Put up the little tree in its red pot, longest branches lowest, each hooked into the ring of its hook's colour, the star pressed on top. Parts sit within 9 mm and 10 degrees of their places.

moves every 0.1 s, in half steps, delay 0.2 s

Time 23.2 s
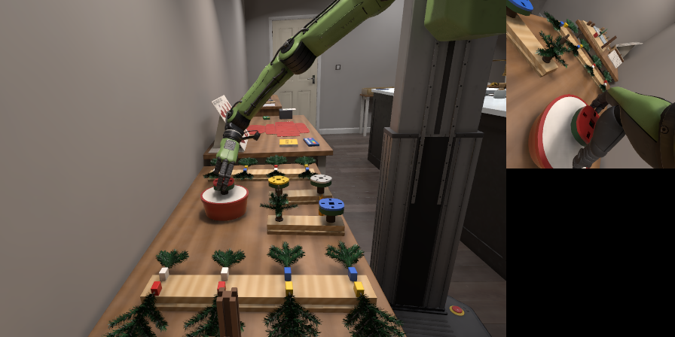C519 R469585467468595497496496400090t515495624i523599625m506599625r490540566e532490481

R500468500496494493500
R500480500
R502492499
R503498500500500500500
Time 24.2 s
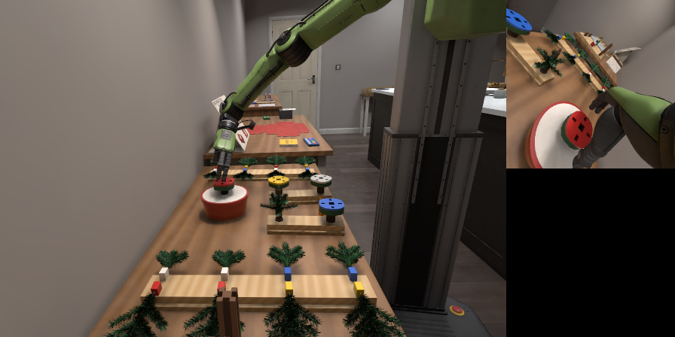C519 R469578467474596494500494400090t515495624i523599625m506599625r490540566e530484482

R443508486512518519500t500511500i500488500m500488500
R433510484513524521500t500511500i500489500m500488500
R427512474513530523500t500512500i500488500m500488500
R427512466511536525500t500511500i500488500m500488500
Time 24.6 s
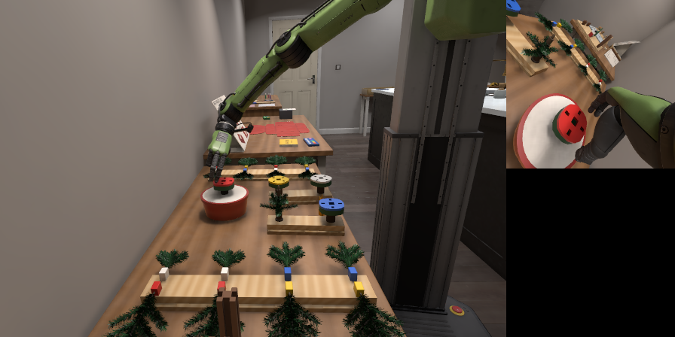C519 R462579466466594500493498400068t515505625i523588625m506588625r490540566e529486480

R429512453510540523500t500510500i500488500m500488500
R437510441507542523500t500509500i500493500m500493500
R448508429504546520500t500509500i500495500m500495500
R459504417500550516500t500503500i500496500m500497500
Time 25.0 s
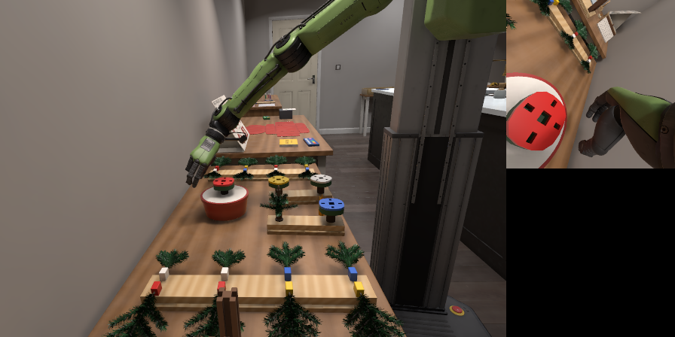C519 R447581460454587518468503405042t515517625i523574626m506574625r490540566e528489473

R472494408499550511500i500499500m501500500
R479486401498548510500t501506498i500496499m500496499
R485474398495548507500t500502500i500499500m500499500
R491462399494548505500t500506498i500496499m500497499
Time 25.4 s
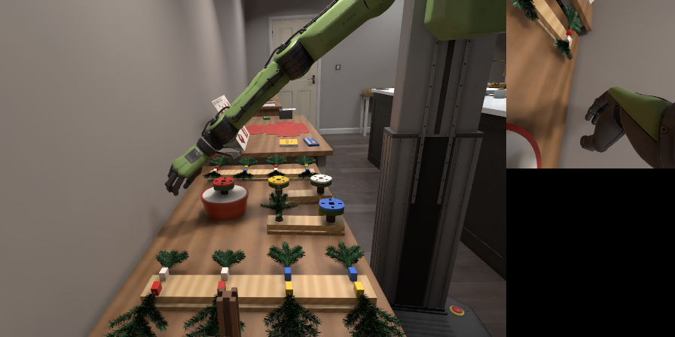C519 R438582444454581536438499422030t515524625i523568626m506569625r490540566e527494463

R493446405494546502500t500510498i499495499m500496499r500500497
R498438413494542500500t500499500i500501500m500500501r500500501
R502430424494540500500m500502501r500500501
R505422429493540498500
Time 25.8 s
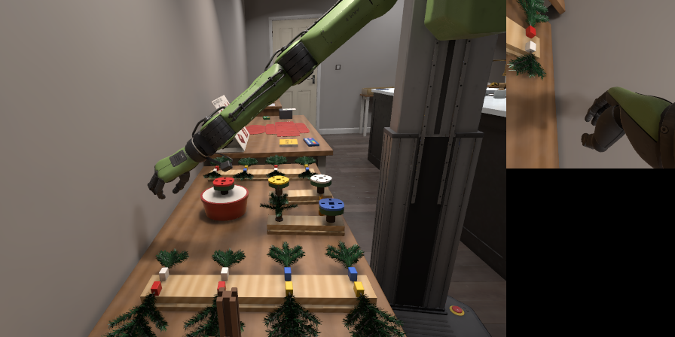C519 R436574423465581547415494447020t515530623i523564625m506566624r490540565e526497448

R508414437495540497500t500497501
R512410441493538495500
R516410449493534495500
R518414457493532495500
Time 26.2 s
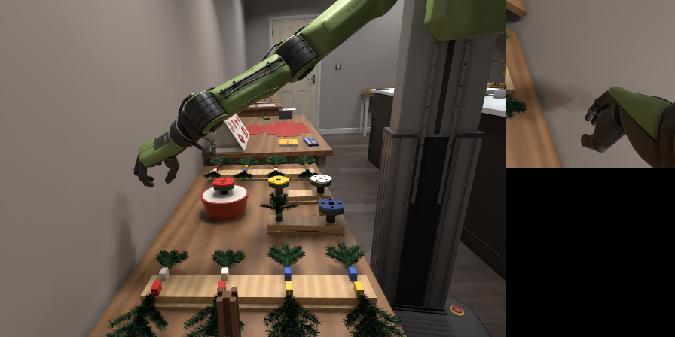C519 R437558408481584550404493474026t515527624i523567625m506568625r490540566e524494436

R519426470495526494500
R516440478495522494500
R511466488
R505488496
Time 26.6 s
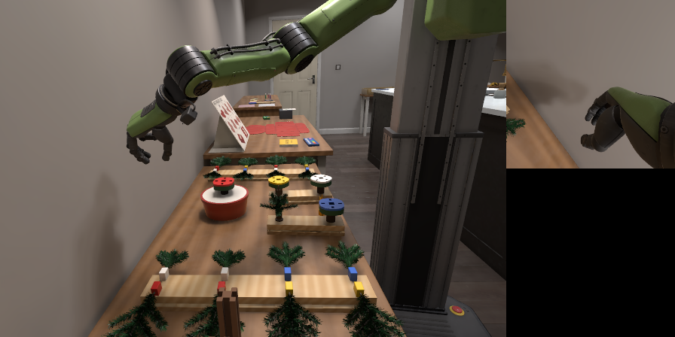C519 R441541399495587549400496497026t515526624i523567625m506568625r490540566e521489427

R501500502502500499500
hold
hold
hold
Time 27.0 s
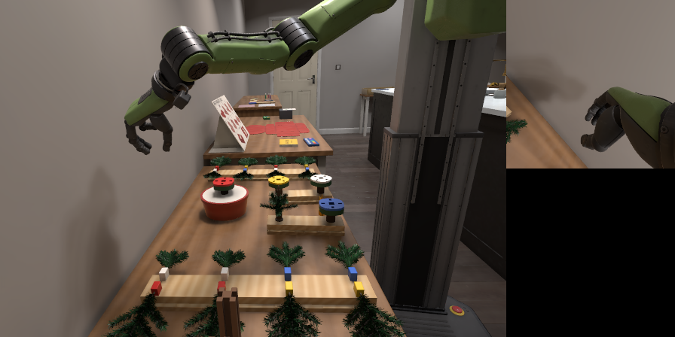C519 R442537397499588548400498502026t515526624i523567625m506568625r490540566e521487426

hold
R500502500
R500508500e500510500
R502520499e500522500
R502530499e500534500
R500540500e500540500
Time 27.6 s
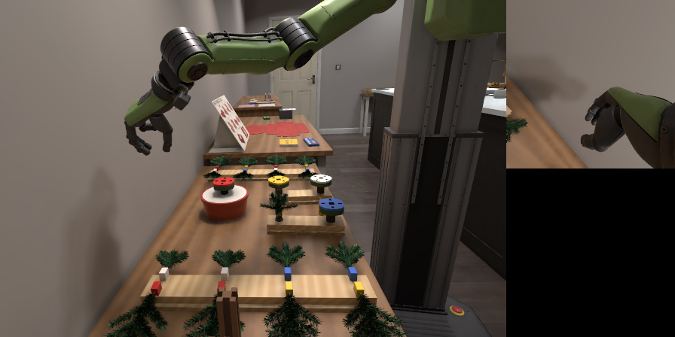C519 R442538397499588548400498502026t515526624i523567625m506568625r490540566e521488425

R500548500e500544500
R500556500e502548499
R500554500e502548499
R500548500e500546500
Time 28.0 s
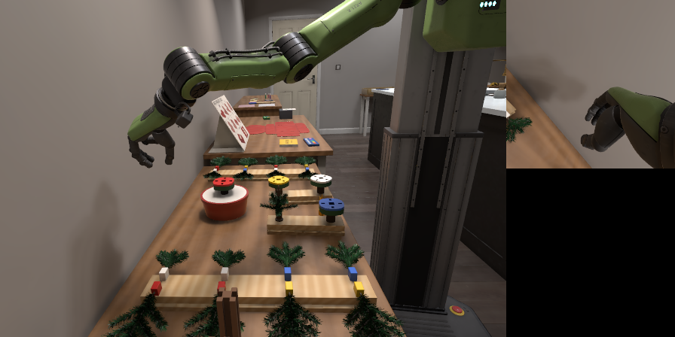C519 R443546397500588548400498502026t515526624i523567625m506568625r490540566e521496425

R499546498e500546500
R500546500e500546500
R502544499e500546500
R502546499e500546500
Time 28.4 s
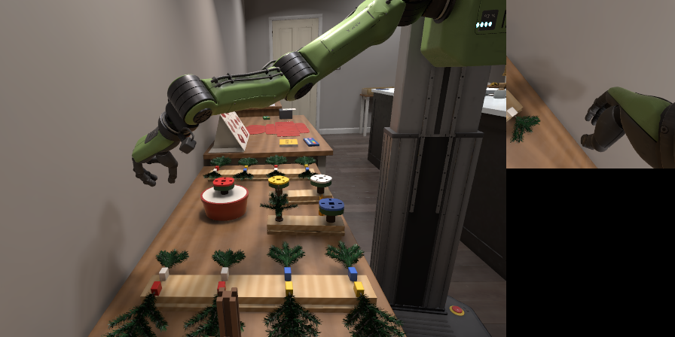C519 R442557397500588548400498502026t515526624i523567625m506568625r490540566e521506425

R499548498e500546500
R500546500e500546500
R500546500e500546500
R500546500e500546500
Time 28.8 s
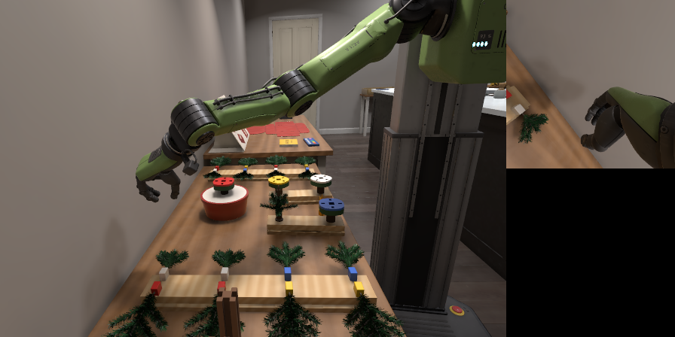C519 R443567397499588548400498502026t515526624i523567625m506568625r490540566e521516425

R499546498e500546500
R500546497e500546500
R502546499e500546500
R500546500e500546500
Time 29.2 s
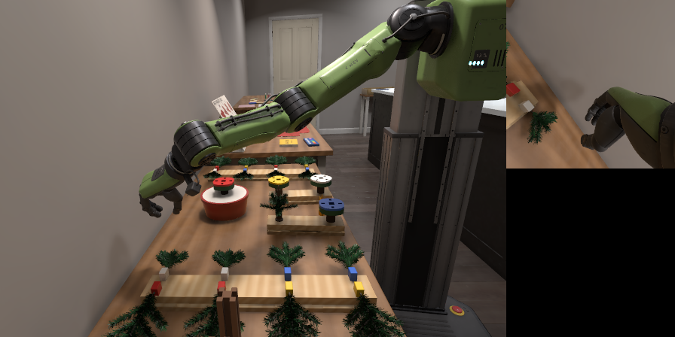C519 R442577397499588548400498502026t515526624i523567625m506568625r490540566e521526425

R500544500e500544500
R500538500e498542501
R500528500e498536501
R500518500e498522501
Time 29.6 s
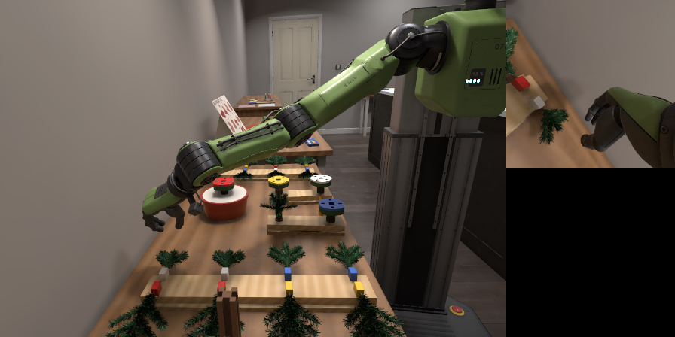C519 R442587397500588548400498502026t515526624i523567625m506568625r490540566e521536425

hold
hold
hold
hold
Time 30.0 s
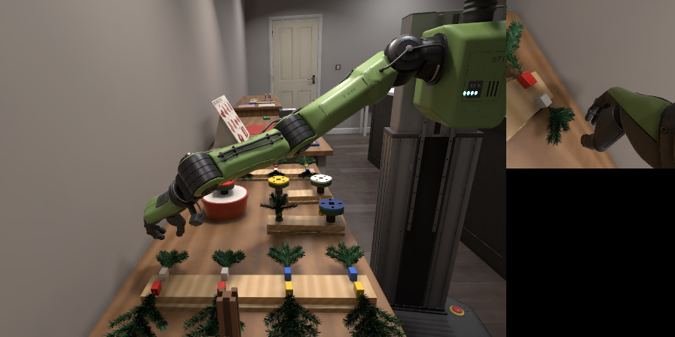C519 R442591397499588548400498502026t515526624i523567625m506568625r490540566e521541425

R503502479493500501500
R506502458486500502500
R508500440480500504500
R509498431476500506500
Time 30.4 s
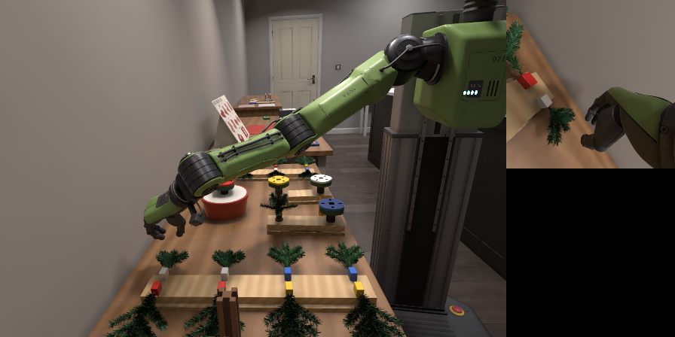C519 R443591396499589546400498502026t515526624i523567625m506568625r490540566e521541425

R508494421473500505500
R505492421470500505500
R502500429470504505500
R496510445471508504500
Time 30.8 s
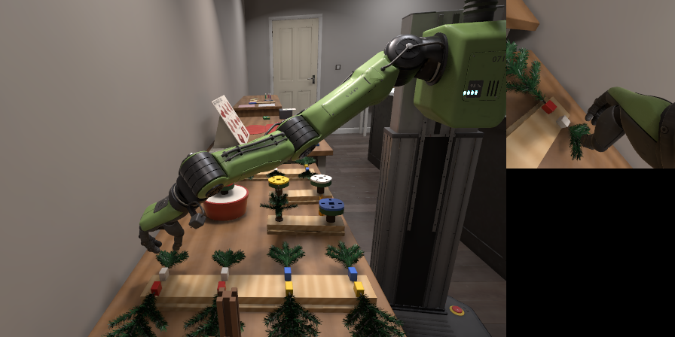C519 R444590381496595531400495503026t515526624i523567625m506568625r490540566e522541420

R494516463477508501500
R493520480484506500500
R495514491
R497504497497500500500
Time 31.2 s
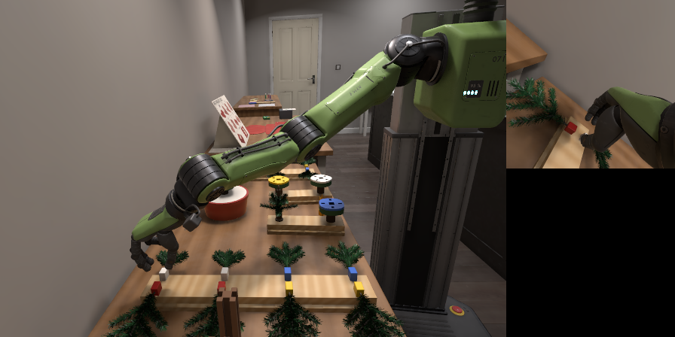C519 R444592369495599511400494508026t515526624i523567625m506568625r490540566e524541414

hold
hold
hold
hold
